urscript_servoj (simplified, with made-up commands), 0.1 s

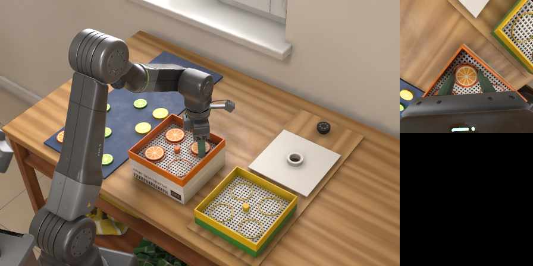R joints 16 37 86 0 56 50, 517 -200 94, 0 0 -100, -92 -40 0, 54. Torso joints 469. Base. Camera -714 -622 1352, 69 24 -68, 28 -96 -4
servoj([0.2821, 0.6539, 1.5086, 0.0035, 0.9760, 0.8733])
rq_move(130)
set_torso([0.469])
set_base([0.000, 0.000, 0.0000])

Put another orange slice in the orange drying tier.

servoj([0.2812, 0.6533, 1.5087, 0.0037, 0.9773, 0.8741])
rq_move(93)
set_base([0.000, 0.000, 0.0001])
